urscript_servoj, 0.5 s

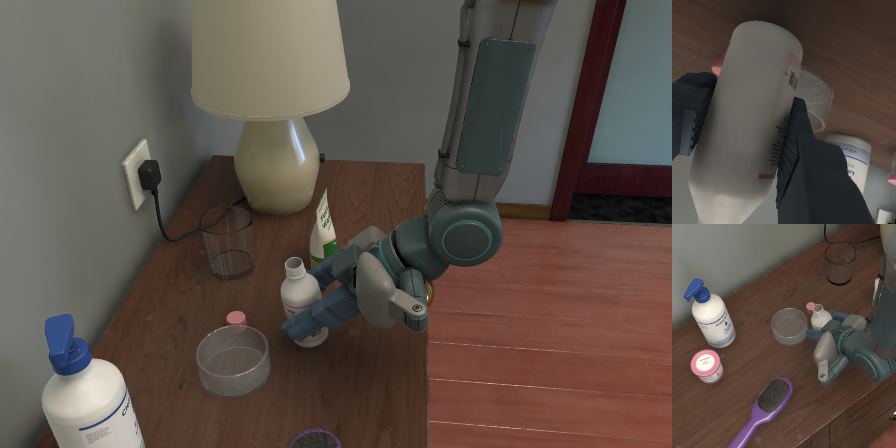R joints -23 59 116 0 -44 -9, 610 243 871, 69 29 -66, -47 88 -11, 46. Torso joints 305. Camera 309 705 1391, 39 -73 -56, -89 -46 -2
servoj([-0.3999, 1.0297, 2.0275, 0.0086, -0.7690, -0.1516])
rq_move(126)
set_torso([0.305])

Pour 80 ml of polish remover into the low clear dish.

servoj([-0.3784, 0.9436, 1.9200, 0.0596, -0.3146, -0.4797])
rq_move(133)
